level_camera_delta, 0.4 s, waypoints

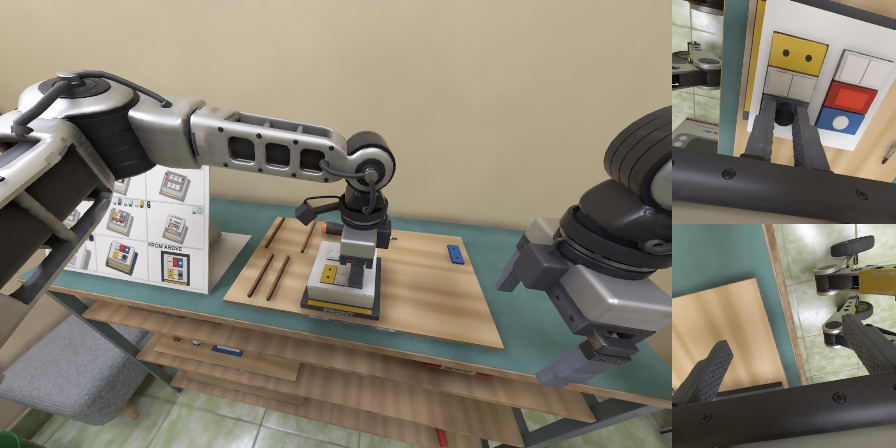R 234 264 144, 0 100 0, -18 0 -98, 107. L 38 318 271, 0 100 0, 18 0 98, 18. Base. Camera 1207, 0 61 79, 100 0 0

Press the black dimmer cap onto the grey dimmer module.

R500499500500500500500 L500498500500499500514 B499500500
